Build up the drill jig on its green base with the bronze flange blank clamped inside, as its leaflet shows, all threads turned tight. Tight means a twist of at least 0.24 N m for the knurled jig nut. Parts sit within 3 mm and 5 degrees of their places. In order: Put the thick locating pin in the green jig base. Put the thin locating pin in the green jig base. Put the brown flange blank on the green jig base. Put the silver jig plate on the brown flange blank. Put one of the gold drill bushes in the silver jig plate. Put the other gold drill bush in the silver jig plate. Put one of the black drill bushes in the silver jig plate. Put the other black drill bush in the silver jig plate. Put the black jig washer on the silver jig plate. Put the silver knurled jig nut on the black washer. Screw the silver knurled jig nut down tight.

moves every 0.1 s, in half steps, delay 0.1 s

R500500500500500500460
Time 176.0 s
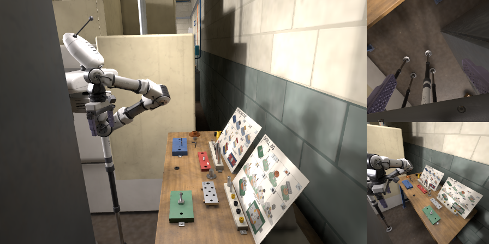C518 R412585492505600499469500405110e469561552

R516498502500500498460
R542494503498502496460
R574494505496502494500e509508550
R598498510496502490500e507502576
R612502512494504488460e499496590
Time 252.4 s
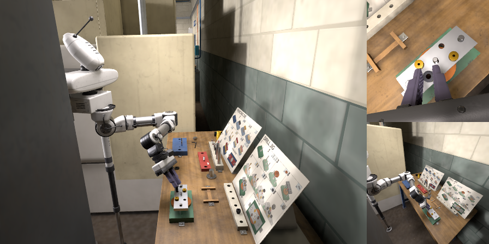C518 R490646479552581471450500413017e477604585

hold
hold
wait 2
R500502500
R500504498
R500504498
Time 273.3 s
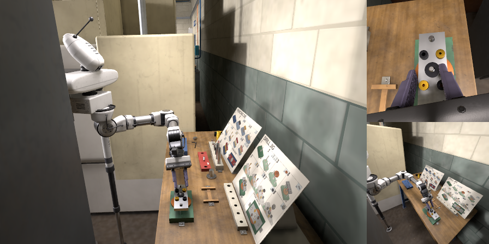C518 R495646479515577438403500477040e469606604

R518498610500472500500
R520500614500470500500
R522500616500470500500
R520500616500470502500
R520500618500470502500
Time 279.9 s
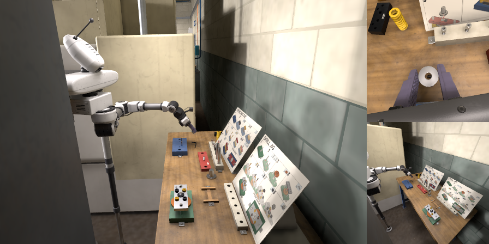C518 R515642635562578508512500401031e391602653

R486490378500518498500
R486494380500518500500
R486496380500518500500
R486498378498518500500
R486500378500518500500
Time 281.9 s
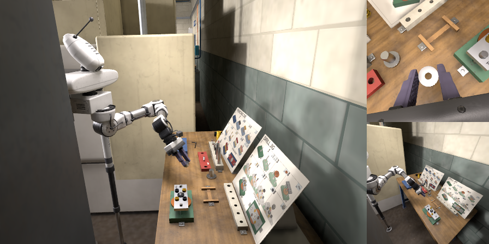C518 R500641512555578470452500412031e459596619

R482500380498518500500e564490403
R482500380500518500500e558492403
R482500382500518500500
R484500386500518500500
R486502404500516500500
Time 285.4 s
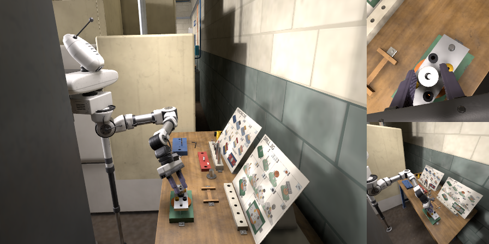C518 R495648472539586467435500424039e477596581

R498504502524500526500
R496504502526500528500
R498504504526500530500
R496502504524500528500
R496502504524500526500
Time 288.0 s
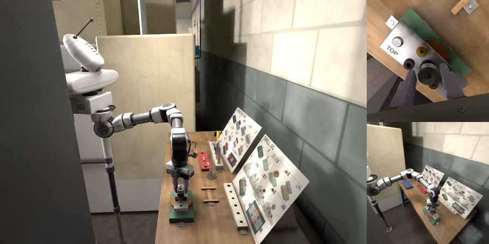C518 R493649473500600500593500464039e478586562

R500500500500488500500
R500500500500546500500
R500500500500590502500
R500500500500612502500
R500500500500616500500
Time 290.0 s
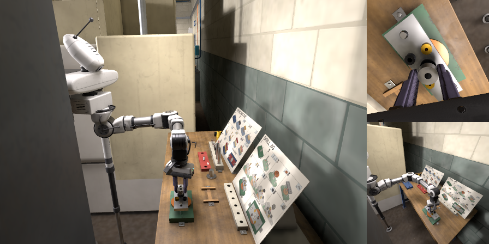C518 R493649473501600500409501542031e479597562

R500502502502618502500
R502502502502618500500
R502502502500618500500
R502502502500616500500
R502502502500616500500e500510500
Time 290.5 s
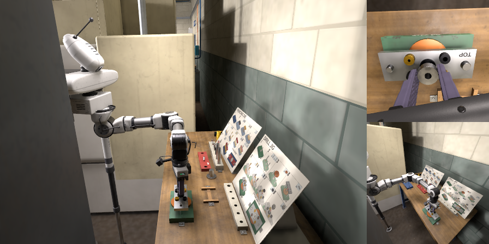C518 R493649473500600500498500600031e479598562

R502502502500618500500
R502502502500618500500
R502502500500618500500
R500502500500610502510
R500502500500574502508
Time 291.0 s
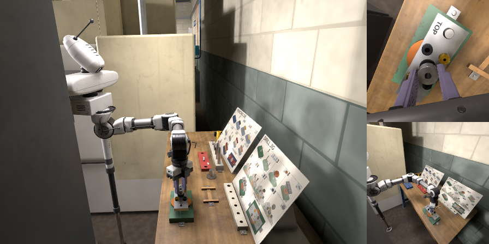C518 R493649473500600500578500562031e479600561

R500500500500534500500
R500500500500510500500
hold
hold
hold
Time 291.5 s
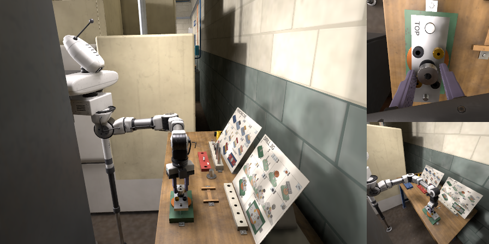C518 R493649473500600500595500532039e480600561

hold
R500500500500454500500
R500500500500408498500
R500500500500384498500
R500500500500382500500
R500500500500382500500
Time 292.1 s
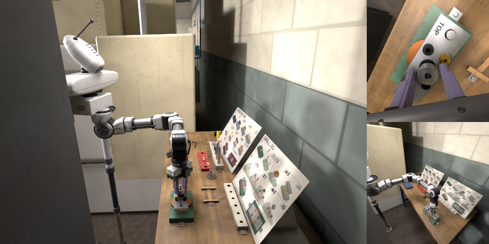C518 R493649473500600500552500586039e479599562

R500500500500382500500
R500500500500382500500
R500500500500382500500
R502500500502382500500
R500500500502382500500
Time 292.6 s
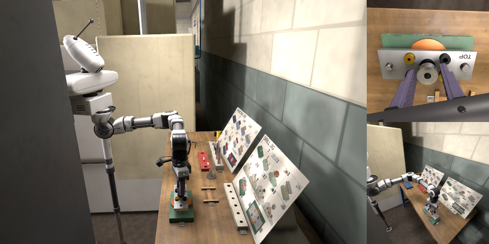C518 R493649473500600500453500588039e479596561

R500500500500382500500
R500500500500382498500
R500500500500382498500
R500500500500382500500
R500500500500382500500e500498500
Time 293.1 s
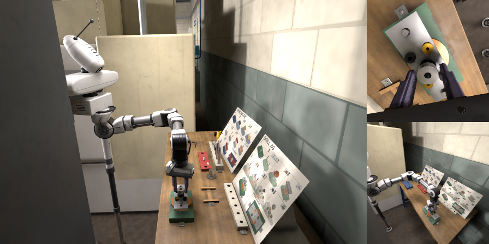C518 R493649473500600500401500516039e479594561

R500498500500382500500
R500500500500382498500
R500500500500382498500
R500500502502382500500
R500500500500382500500
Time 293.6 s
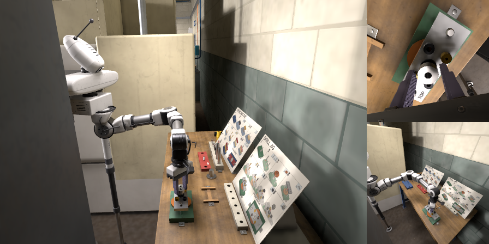C518 R493649473500600500444500417039e478591562

R500500500500382500500
R500500500500382500500
R500500500502382500500
R500498500502382498500
R500498500502384498500
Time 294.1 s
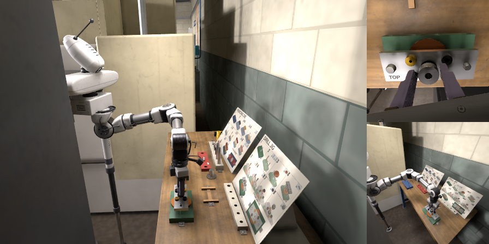C518 R493649473500600500542500409039e478586561

R500500500500384500500
R500500500500382500500
R500500500500390500461
R500500500500430498500
R500500500500482500500
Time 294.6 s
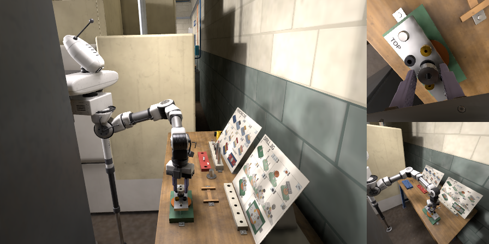C518 R493649473500600500597500477039e476581561

R500500500500544500500
R500500500500590502500
R500500500500612502500
R500500500500616502500
R498500500500618500500
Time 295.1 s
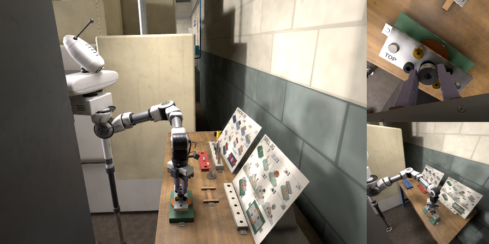C518 R493649473500600500568500427031e477584561

R498500500500618502500
R498500500500618502500
R498500500500616502500e504524504
R498500502500616502500
R498500502500616502500
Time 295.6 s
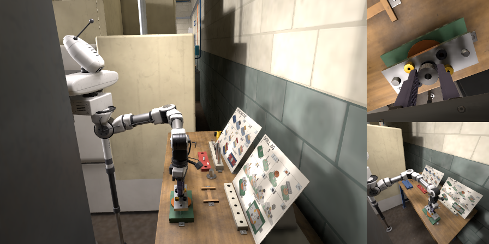C518 R494649473500600500464500407031e478590561

R498500502500618502500
R498500502500618502500
R498500504500618502500
R498500504500616502500
R500500504500616502500
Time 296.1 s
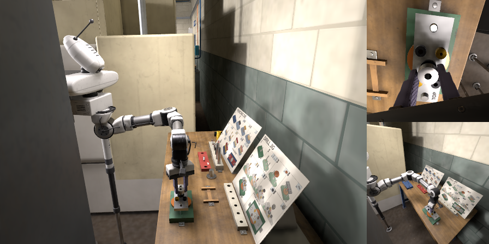C518 R493649472501600500404500473031e479592561

R500500504500616502500
R500502504500618502500
R500502504500618502500
R500502504502616500500
R502502504502616500500e502516498
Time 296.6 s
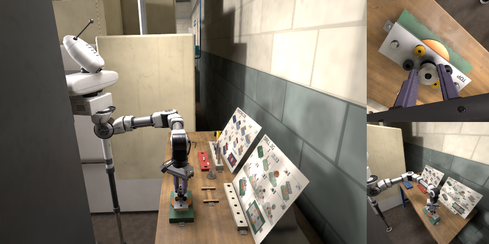C518 R493649473500600500433501575031e479596562

R502502504500616500500
R502502502500618502500
R502502502500618500500
R502502502500616500500
R502502502500616500500
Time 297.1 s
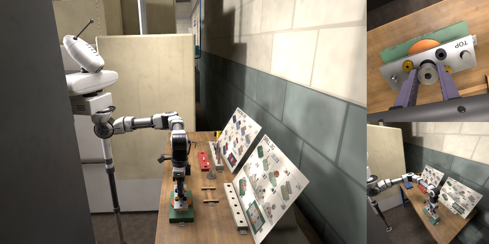C518 R493649473500600500529500596031e479598562

R502502502500616500500
R502502500500618500500
R502502500500610500510
R500502500500574500508
R500502500500534500500
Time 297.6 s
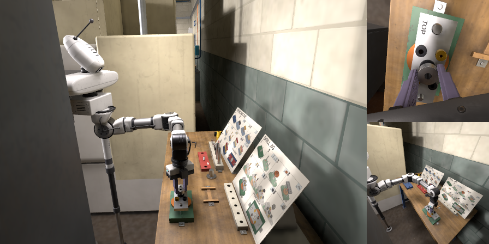C518 R493649473500600500592500539031e479599562

R500502500500510500500
hold
hold
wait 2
R500498500500454500500e500502500
R500498500500408500500
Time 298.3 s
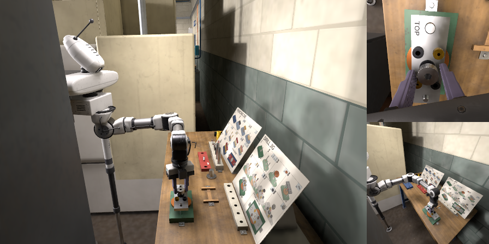C518 R493649473500600500595500532039e479599562

R500500500500384500500
R500500500500384500500
R500500500500382500500
R500500500502382500500
R502500500502382500500
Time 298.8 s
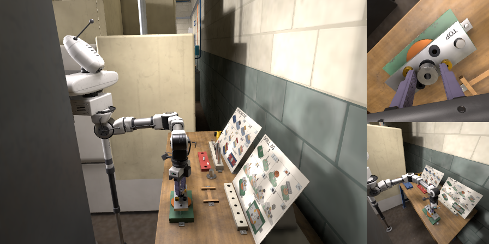C518 R493649473500600500523500597039e479598562

R500500500500382500500
R500500500500382498500e500498502
R500500500500382498500
R500500500500382500500
R500500500500382500500
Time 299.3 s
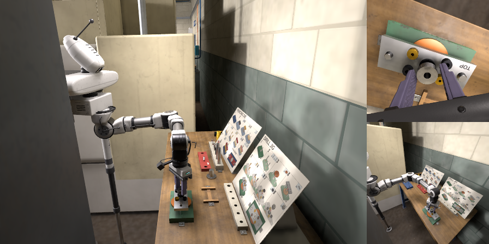C518 R493649473500600500436500577039e479597561

R500500500500382500500
R500500500500382500500
R500500500502382500500
R500500500502382500500
R500500500500382498500
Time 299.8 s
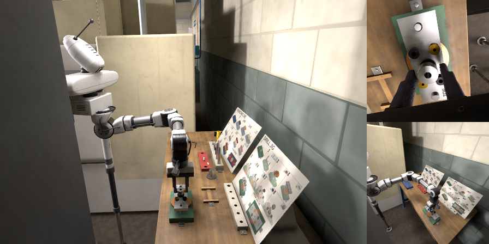C518 R493649473500600500403500475039e479593561

R500500500500382498500
R500500500500382498500
R500500500500382500500
R500498500500382500500
R500498502502382500500
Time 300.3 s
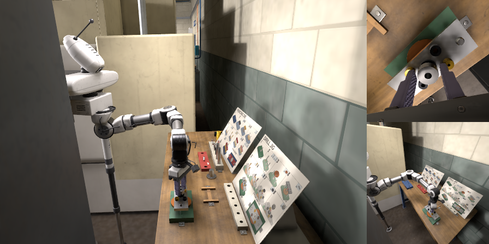C518 R493649473500600500462500408039e478590562

R500500500502382500500
R500500498500382498500
R500500500500382498500
R500500500500384500500e498490498
R500500500500382500500
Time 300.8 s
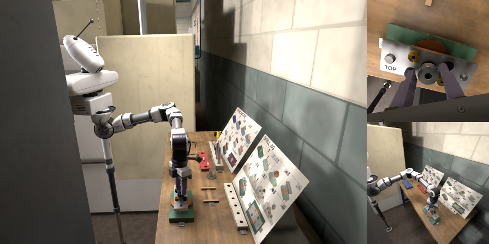C518 R493649473500600500567500426039e477585561

R500500500500390500461
R500500500500430500500
R500500500500484500500
R500500500500544500500
R500500500500588500500
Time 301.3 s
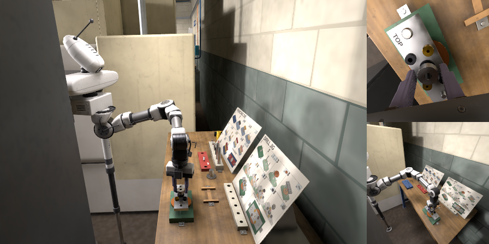C518 R493649473500600500596500474032e477583561

R500500500500612500500
R500500500500618500500
R500500500500618502500
R498500500500618502500
R498500500500616502500
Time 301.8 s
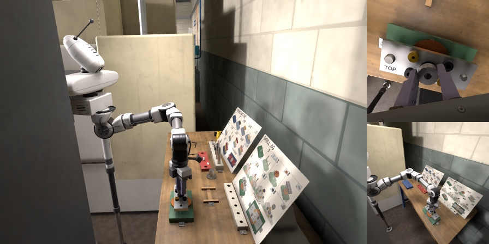C518 R493649473500600500533500406031e478587561

R498500502500616500500
R498500502500618502500
R498500502500618502500e504522502
R498500502500616502500
R498500502500616502500
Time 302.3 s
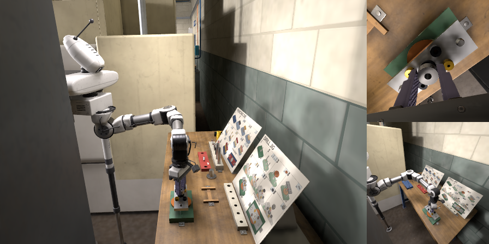C518 R493649473500600500437500423031e479592561

R498500502500618502500
R498500504500618502500
R500500504500618502500
R500500504500616502500
R500500504500616502500
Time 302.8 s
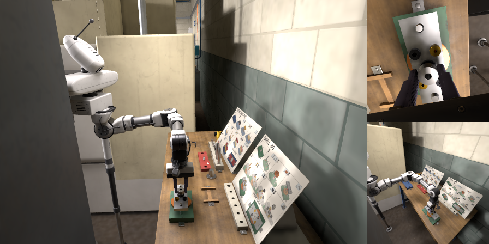C518 R493650473501600500401501514031e479595562

R500500504500616502500
R500500504502618502500
R500500504502618500500e502518496
R502500502500616500500
R502500502500616502500
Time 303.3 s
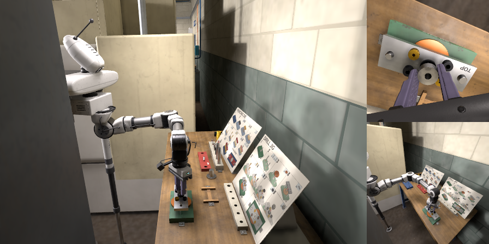C518 R493650473500600500460500592031e479598562

R502500502500616502500
R502500502500618500500
R502500502500618500500
R502500502500616500500
R502500500500616500500
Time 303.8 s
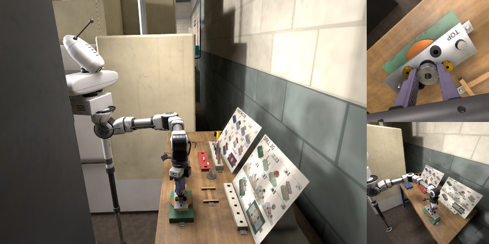C518 R493650473500600500557500582031e479599561

R502500500500610500510
R500500500500576500508
R500500500500536500500
hold
hold
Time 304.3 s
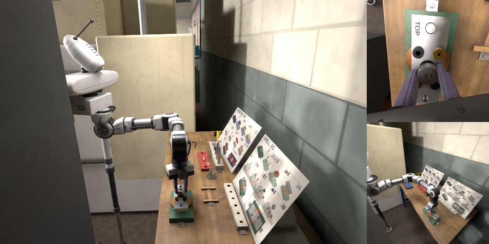C518 R493650473500600500595499531036e480600561

hold
hold
hold
R500500500500454500500
R500500500500408500500
R500500500500384500500
